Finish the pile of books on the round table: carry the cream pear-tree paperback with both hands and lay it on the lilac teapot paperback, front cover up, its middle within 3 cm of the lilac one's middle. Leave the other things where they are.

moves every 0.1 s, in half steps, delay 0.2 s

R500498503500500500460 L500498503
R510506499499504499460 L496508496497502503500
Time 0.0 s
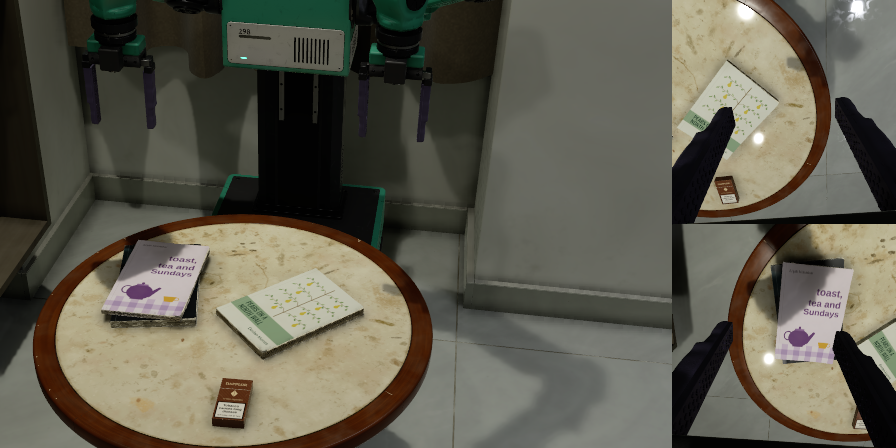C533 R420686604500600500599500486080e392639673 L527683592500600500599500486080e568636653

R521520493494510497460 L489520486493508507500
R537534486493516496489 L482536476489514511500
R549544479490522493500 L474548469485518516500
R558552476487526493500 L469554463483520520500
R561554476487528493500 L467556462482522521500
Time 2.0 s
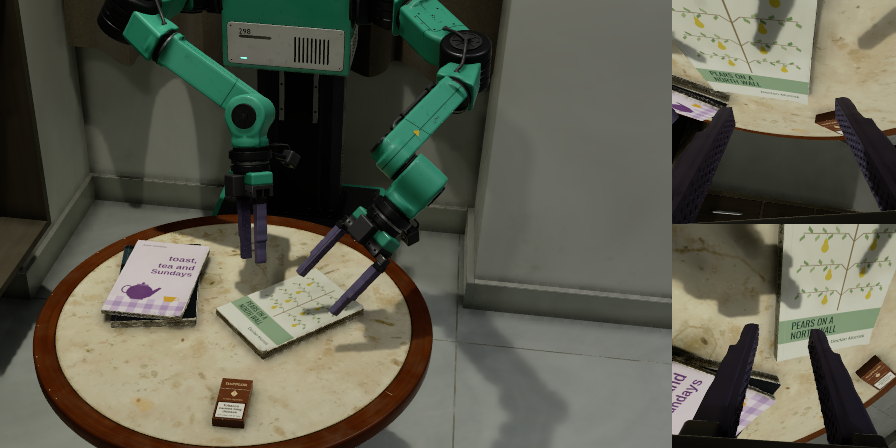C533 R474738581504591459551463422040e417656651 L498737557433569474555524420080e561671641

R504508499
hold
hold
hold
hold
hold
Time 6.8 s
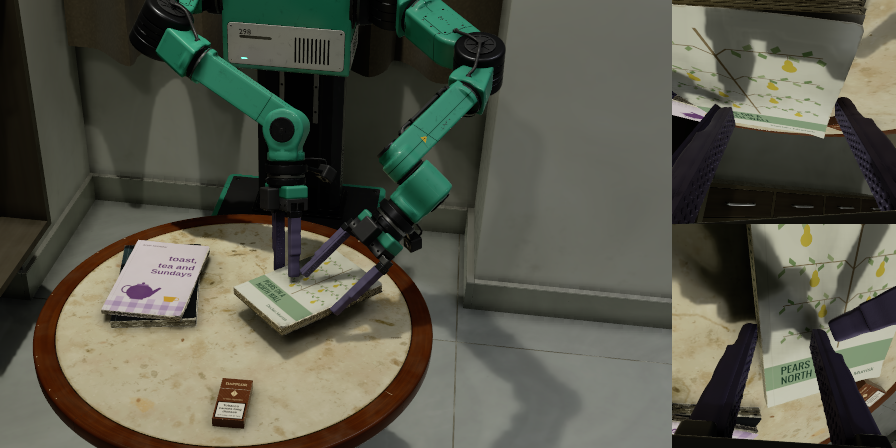C533 R485740578502591459548463420043e429661648 L498738563431566470554520418080e568673645

R449484497496480496500 L432492531504486504500
R466490497496484496500 L449496526503490503500e479470487
R476490496496486496500 L456496524504490504500e486492492
R475492497496488496500 L451498533506494506500e497520497
R470492499496486496500 L445502536504492504500
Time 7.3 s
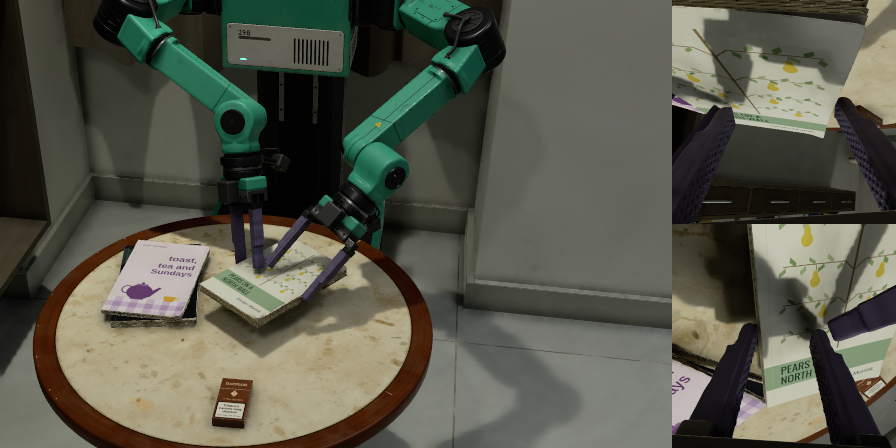C533 R470738580510591460561462430042e413656653 L485736566438566459568520429080e565661642

R453490499496480496500 L431498536501486504500
R441490500494472494500 L417496536503480506500
R432492500496470493500e445502533 L408496536501476507500
R432492500496470493500e453498533 L405496536501476507500
R434494502496470493500 L405496536501476507500
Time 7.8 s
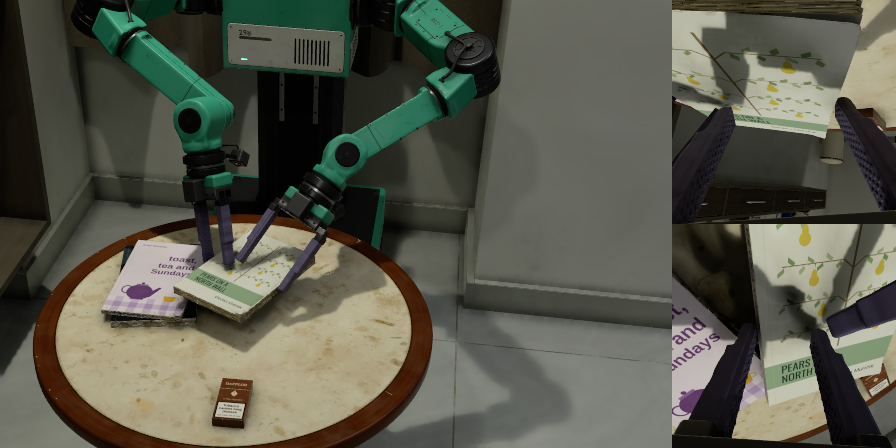C533 R454737581516591463573463442043e399656660 L472736571447567448580520443080e562678642

R436494502497470494500 L408496536501476507500
R438496503497470494500 L408496536500476508500
R443500503496472493500 L411498533500478508500e412526492
R449504503496474493500 L415504531501482507500e412518498
R458510503497476494500 L422508530501486507500
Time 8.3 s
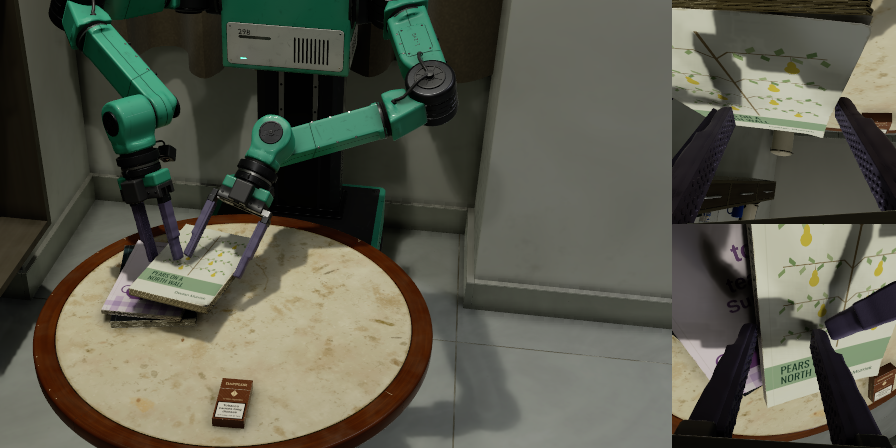C533 R434737582525591468584463461043e391658667 L454737577462566436592519465080e546686639

R472514503497482494500 L436514527501490507500
R486516503497488494500 L449516520501496507500
R501516501 L465516516501500507500
R514512500 L477512511
R520506500
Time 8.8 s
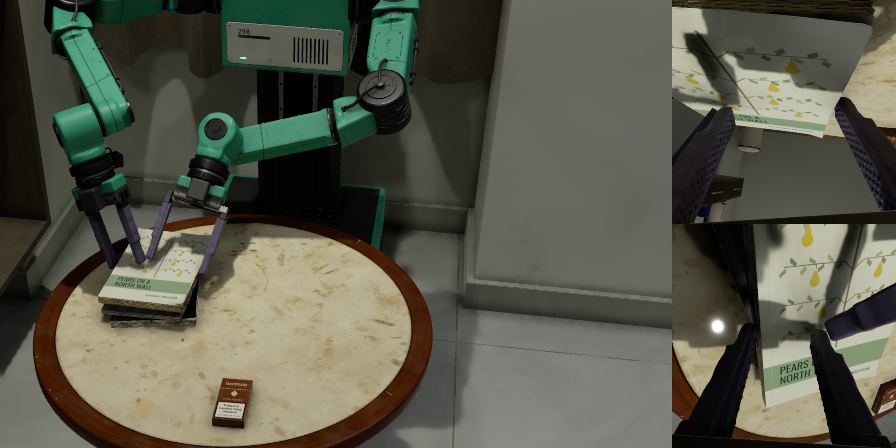C533 R419742584531591473590462477043e388662670 L439741581473566430596519481080e527691640

hold
hold
R513496501 L489494509
R506496503 L496494507
R499494501 L504494504
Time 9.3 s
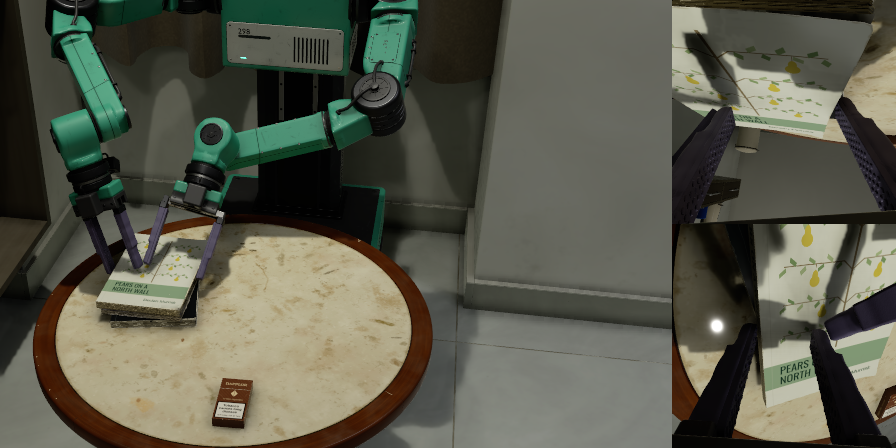C533 R419744584531591473590462478043e388663670 L439743582473566430596520482080e526692641

R490492504500500497500 L513490501
R479478504 L523476497
R472462506500500500540 L531462494e534480489
R470446507e490478513 L533448496e535472487
R473434507e492474514 L530434496e534470489
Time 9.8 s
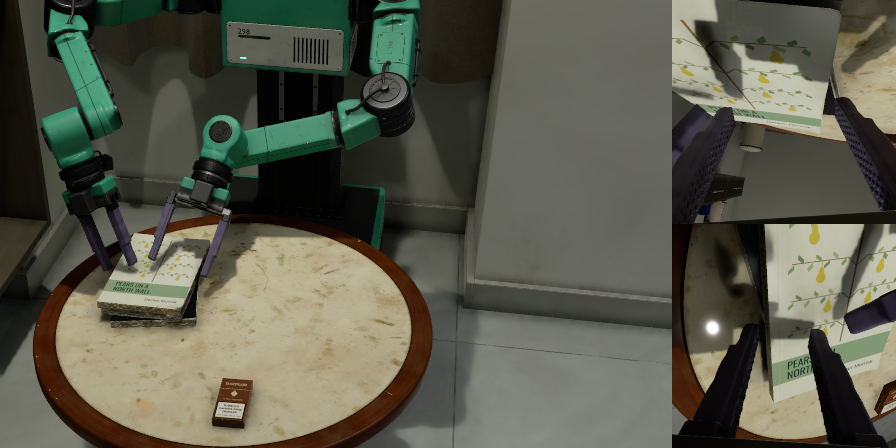C533 R416742584534590473589460478040e387663671 L441741582470566431595522480080e531692640

R477426506e493476513 L525426497e527470490
R480426506e496478510 L523428497e523470491
R484440504 L517440497e516474493
R490458501 L513458499e513482496
R496476501 L508478500
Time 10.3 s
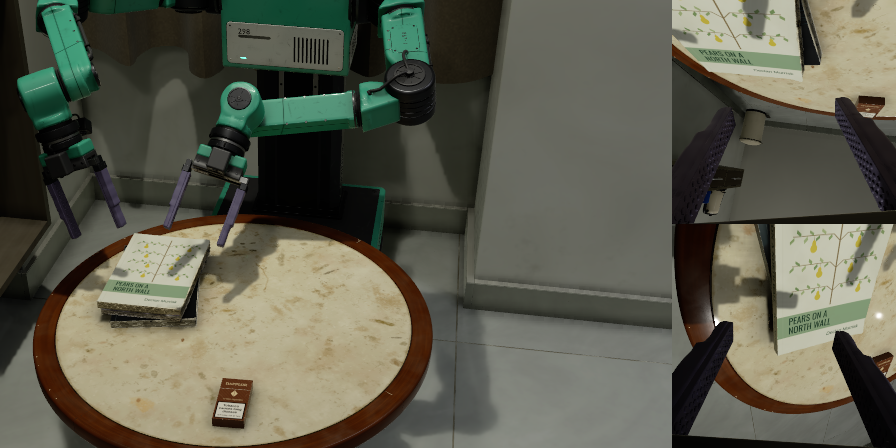C533 R409724586534590472589460478080e384657676 L449723581470566431595522480080e539683637

hold
hold
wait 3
R504498501 L503498500
hold
R504498501
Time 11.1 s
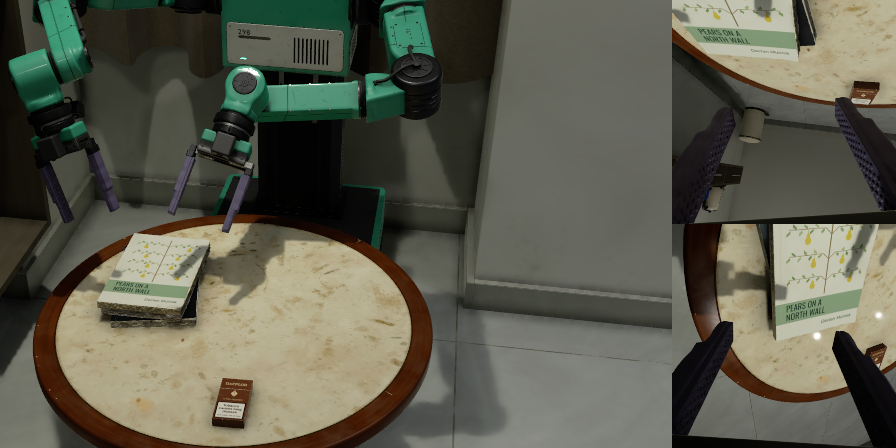C533 R407719586534590473589460478080e383656677 L450718581470566431595522480080e541681637

hold
hold
hold
hold
hold
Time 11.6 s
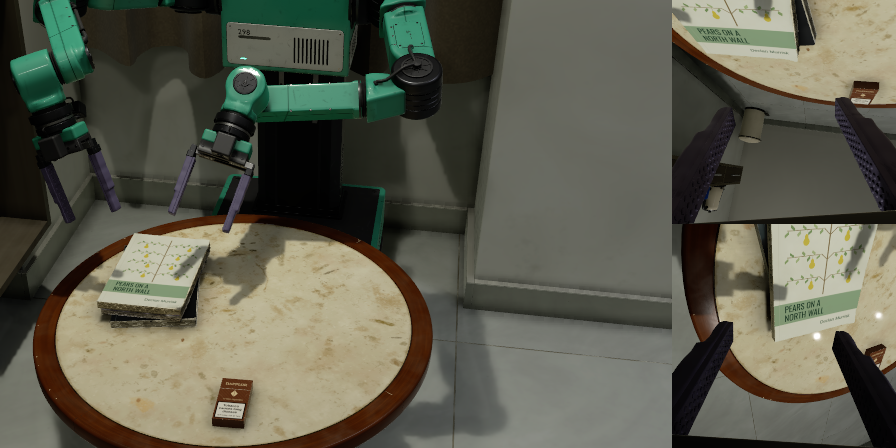C533 R408719586534590473589460478080e383656677 L451718580470566431595522480080e541681637

hold
hold
hold
hold
hold
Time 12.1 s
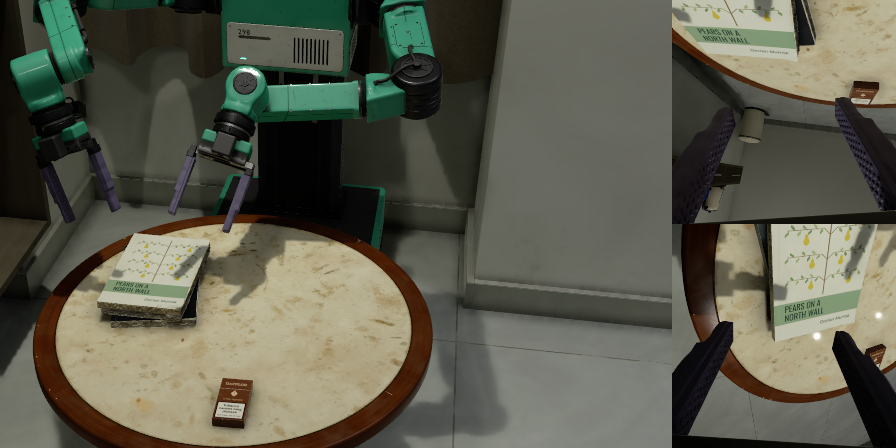C533 R408719586534590473589460478080e383656677 L451718580470566431595522480080e541681637

done
